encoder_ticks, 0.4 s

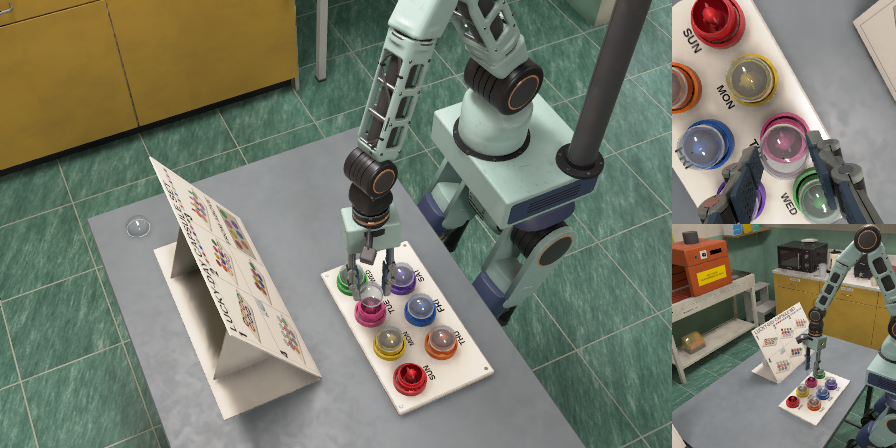R joints -10 23 10 133 7 20 -63, 363 147 906, 3 12 -99, 97 -26 -1, 43. Torso joints 398. Base. Camera 786 894 2160, -27 -57 -78, -90 43 0
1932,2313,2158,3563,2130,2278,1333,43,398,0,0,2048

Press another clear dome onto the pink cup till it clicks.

1934,2343,2161,3568,2129,2243,1329,35,398,0,0,2048
